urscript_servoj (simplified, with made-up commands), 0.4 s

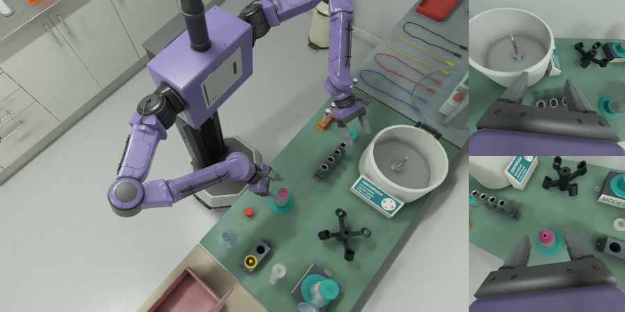R joints 105 63 60 133 32 53 44, 484 -138 162, 58 32 -75, 50 -86 2, 68. L joints 120 56 47 118 36 43 61, 589 190 206, 72 -22 -66, -29 -96 1, 72. Torso joints 827. Base. Camera 645 -454 1202, -32 28 -91, 76 65 -7
right: servoj([1.8276, 1.1025, 1.0479, 2.3229, 0.5653, 0.9242, 0.7755])
right: rq_move(71)
left: servoj([2.0956, 0.9731, 0.8283, 2.0633, 0.6264, 0.7422, 1.0612])
left: rq_move(60)
set_torso([0.827])
set_base([0.000, 0.000, 0.0000])

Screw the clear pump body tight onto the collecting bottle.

right: servoj([1.9813, 1.0970, 0.9561, 2.0171, 1.3279, 0.8673, -0.3308])
left: servoj([1.7739, 0.8716, 0.9702, 2.1885, -0.0395, 0.8713, 1.4539])
set_base([0.000, 0.000, 0.0004])
